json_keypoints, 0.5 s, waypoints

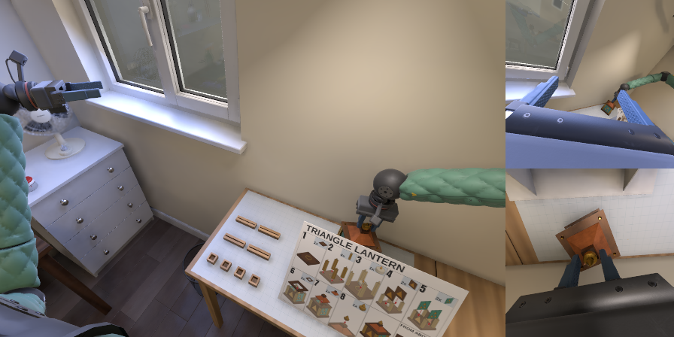R 706 -203 177, 0 0 -100, 1 100 0, 35. L 586 608 608, 70 -71 -7, -69 -70 19, 110. Base. Camera 142 29 868, 70 23 -67, 31 -95 0
{"right": {"points": [706.0, -202.9, 296.5, 705.9, -230.5, 176.5, 706.5, -175.1, 176.6]}, "left": {"points": [501.2, 693.0, 616.1, 541.0, 562.5, 620.3, 630.2, 653.7, 595.1]}, "base": [0.0, 0.0, 0.000]}

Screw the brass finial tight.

{"right": {"points": [706.6, -202.9, 296.3, 706.6, -213.3, 176.4, 706.9, -192.9, 176.3]}, "left": {"points": [500.9, 692.6, 616.4, 540.8, 562.2, 620.4, 630.0, 653.4, 595.5]}}
